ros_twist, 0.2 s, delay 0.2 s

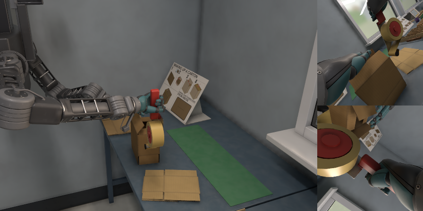R 616 -411 1157, 94 -34 -7, 34 94 -7, 0, tips 34 75 98, 19 39 78, 6 36 69, -9 29 71. L 500 -158 978, 33 -18 -93, -83 42 -38, 29, tips 56 -104 74, 27 -141 99, 4 -154 102, -17 -145 97. Base. Camera 221 -1430 1652, 30 86 -41, 95 -32 1

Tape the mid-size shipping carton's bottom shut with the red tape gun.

right_twist: {linear: {x: 0.000, y: 0.000, z: 0.000}, angular: {x: 0.00, y: 0.00, z: 0.00}}
right_gripper: {position: 0.000}
right_thumb: {thumb_x: 0.000, thumb_y: 0.000, thumb_z: 0.000}
right_index: {index_x: 0.000, index_y: 0.000, index_z: 0.000}
right_middle: {middle_x: 0.000, middle_y: 0.000, middle_z: 0.000}
right_ring: {ring_x: 0.000, ring_y: 0.000, ring_z: 0.000}
left_twist: {linear: {x: 0.136, y: -0.016, z: -0.005}, angular: {x: -0.05, y: -0.05, z: -0.04}}
left_gripper: {position: 0.029}
left_thumb: {thumb_x: 0.000, thumb_y: 0.000, thumb_z: 0.000}
left_index: {index_x: 0.002, index_y: -0.005, index_z: -0.012}
left_middle: {middle_x: 0.000, middle_y: 0.000, middle_z: 0.000}
left_ring: {ring_x: 0.000, ring_y: 0.000, ring_z: 0.000}
cmd_vel: {linear: {x: 0.000, y: 0.000}, angular: {z: 0.00}}
